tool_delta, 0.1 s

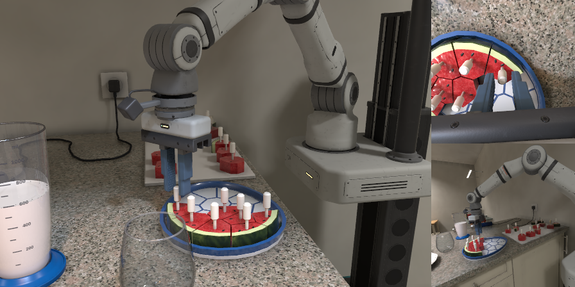R -67 245 597, -1 100 0, -81 -1 59, 22. Camera 323, 0 28 96, 100 1 0

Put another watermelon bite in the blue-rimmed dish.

R470511472500500506500
